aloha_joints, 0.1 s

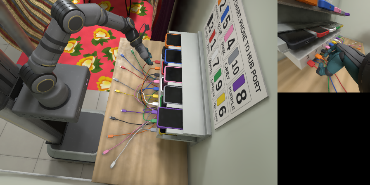R joints -48 41 0 91 119 -65 -6, 503 254 103, 59 10 -80, 22 -97 4, 14, tips 14 21 90, 14 58 92, 6 37 61. Torso joints 527. Base. Camera 459 -325 832, -1 46 -89, 99 10 4
[-0.840, 0.712, 0.002, 1.592, 2.082, -1.130, -0.108, 0.17, 0.014, 0.021, 0.090, 0.014, 0.058, 0.092, 0.006, 0.037, 0.061, 0.527, 0.000, 0.000, 0.000]

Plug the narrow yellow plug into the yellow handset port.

[-0.810, 0.513, -0.049, 1.945, 1.783, -0.815, -0.082, 0.17, 0.014, 0.021, 0.090, 0.014, 0.059, 0.091, 0.006, 0.037, 0.062, 0.527, 0.000, 0.000, 0.000]
